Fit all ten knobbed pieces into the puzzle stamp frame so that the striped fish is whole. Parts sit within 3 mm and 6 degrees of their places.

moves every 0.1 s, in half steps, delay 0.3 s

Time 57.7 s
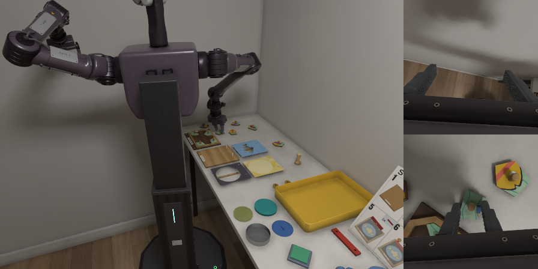C530 R520712632517594528586500448033e557593586 L330579582481583552589493544110e349545474

hold
hold
hold
hold
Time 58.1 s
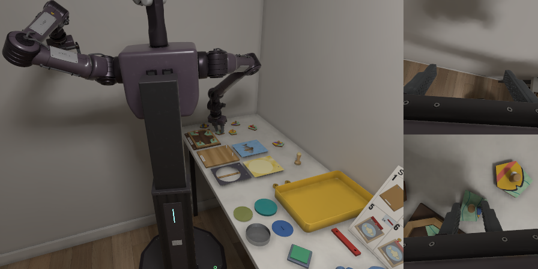C530 R521713632517594529586501448033e557594586 L330579582481583552589493544110e349545474

R501498498
hold
hold
R497478497500490500500
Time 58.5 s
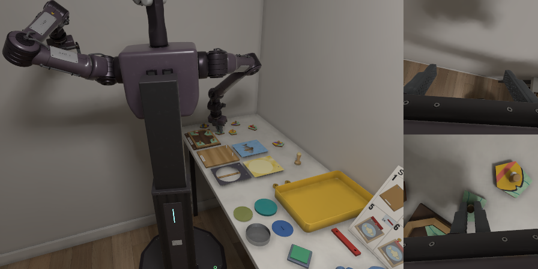C530 R521713632517594529586501448010e557594585 L330579582481583552589493544110e349545474

R492458498500480500500
R487450496500474500500e518462495
R478454489500468500500e520472490
R468458488500464500500e520490483
R461466485500464500500
